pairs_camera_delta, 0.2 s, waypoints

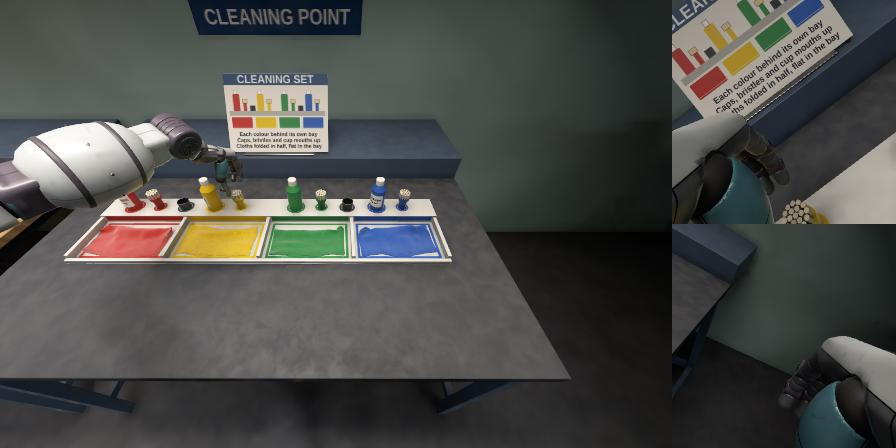R 746 102 425, 0 70 72, 20 -70 68, 56, tips 22 20 153, 30 96 155, 6 96 154. L -350 -135 812, 0 70 72, -10 71 -69, 57, tips 21 -19 153, 29 -96 155, 6 -96 154. Base. Head 0 46. Camera 635, 0 -70 -72

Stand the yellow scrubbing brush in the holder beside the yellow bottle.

R: position x=+0 y=+0 z=+0 grip=-1 thumb thumb_x=+0 thumb_y=+0 thumb_z=+0 index index_x=+0 index_y=-1 index_z=+0 | L: position x=+2 y=-2 z=-43 rotation rx=-0.2 ry=+0.0 rz=+0.0 grip=-1 thumb thumb_x=+0 thumb_y=+0 thumb_z=+0 index index_x=+0 index_y=+0 index_z=+0 middle middle_x=+0 middle_y=+1 middle_z=+0 | base forward=+0 left=+0 turn_left=+0.0 | head pan=+0.1 tilt=+0.0
